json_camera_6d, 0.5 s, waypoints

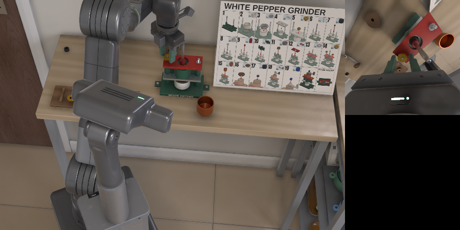R -17 -198 1661, -1 60 80, 68 59 -43, 36. Base. Camera 1372, 1 -59 -80
{"arm": {"position": [-0.017, -0.198, 1.661], "rotation": [0.733, -0.541, 0.413, 0.680, 0.593, -0.431], "gripper": 0.036}, "base": [0.000, 0.000, 0.000]}

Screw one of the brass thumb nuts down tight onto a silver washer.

{"arm": {"position": [-0.017, -0.198, 1.661], "rotation": [0.849, -0.420, 0.320, 0.528, 0.688, -0.498], "gripper": 0.000}, "base": [0.000, 0.000, 0.000]}
